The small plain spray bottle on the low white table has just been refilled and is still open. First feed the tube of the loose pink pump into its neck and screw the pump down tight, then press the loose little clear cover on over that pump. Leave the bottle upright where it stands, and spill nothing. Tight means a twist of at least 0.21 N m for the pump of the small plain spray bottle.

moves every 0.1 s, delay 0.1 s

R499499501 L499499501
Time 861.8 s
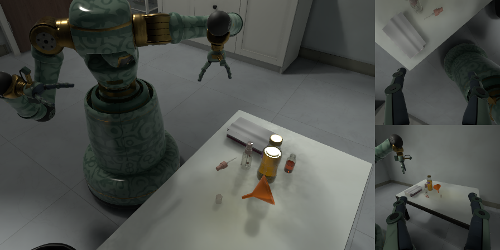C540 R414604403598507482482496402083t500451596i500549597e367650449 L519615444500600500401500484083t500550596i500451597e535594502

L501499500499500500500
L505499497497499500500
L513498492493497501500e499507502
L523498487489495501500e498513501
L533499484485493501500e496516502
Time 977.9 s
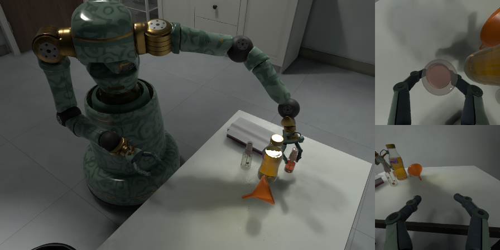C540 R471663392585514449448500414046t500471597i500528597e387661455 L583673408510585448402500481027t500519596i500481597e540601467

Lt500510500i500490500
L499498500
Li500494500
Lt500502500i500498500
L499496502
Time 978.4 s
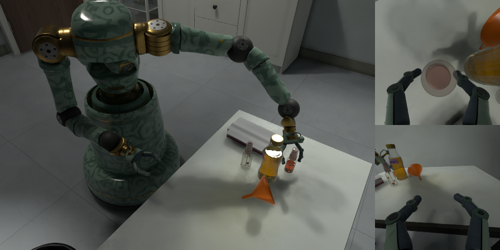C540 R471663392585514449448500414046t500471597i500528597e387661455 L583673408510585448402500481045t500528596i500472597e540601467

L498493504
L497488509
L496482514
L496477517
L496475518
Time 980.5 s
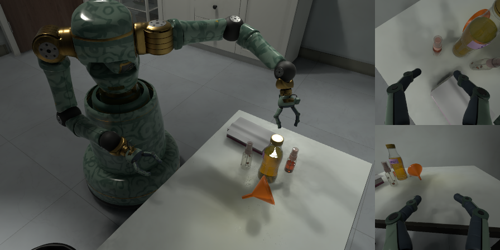C540 R471663392585514449448500414046t500471597i500528597e387661455 L580649426510585448402500481045t500528596i500472597e537595496

hold
hold
hold
hold
hold
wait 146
done
